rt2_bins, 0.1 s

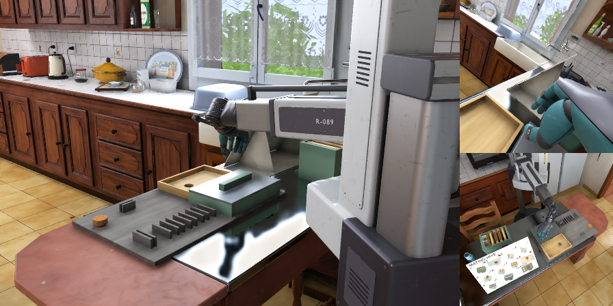R 683 258 130, 30 -1 -95, 73 -65 23, 30, tips 15 25 122, 21 70 123, 4 70 123, -13 71 120, -28 72 108. Base. Camera -692 563 550, 93 -21 -29, -22 -98 0

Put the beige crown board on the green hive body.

0 124 146 123 123 130 127 174 128 128 128 128 128 128 128 128 128 128 128 128 128 128 128 128 128 128
